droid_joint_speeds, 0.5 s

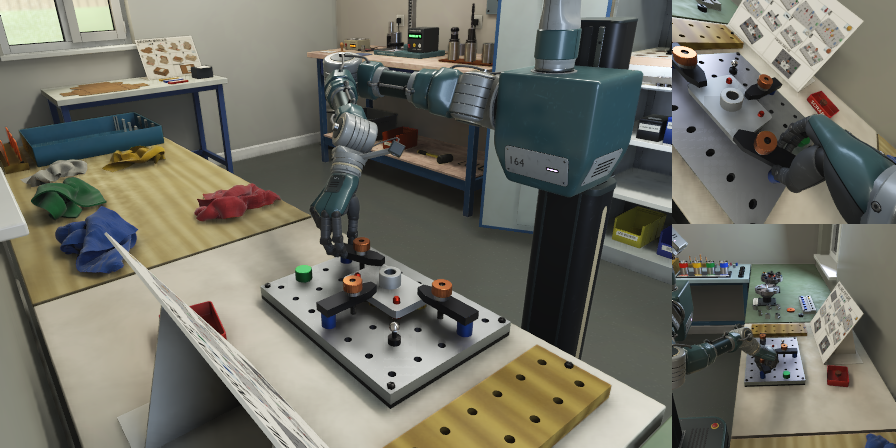R joints 112 73 -121 134 62 -47 56, 440 -154 43, -3 14 -99, 95 32 1, 24, tips 15 28 124, 24 67 125, 5 67 125, -10 43 56, -22 42 51. Torso joints 594. Base. Camera 965 540 484, -54 -74 -41, -80 60 -4

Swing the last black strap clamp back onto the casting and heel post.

[-0.06, -0.20, 0.02, 0.22, -0.47, -0.60, 0.98, 0.91, 0.000, 0.000, 0.000, 0.000, 0.000, 0.000, 0.000, 0.000, 0.000, 0.000, 0.000, 0.000, 0.000, 0.000, 0.000, 0.004, 0.000, 0.000, 0.000]
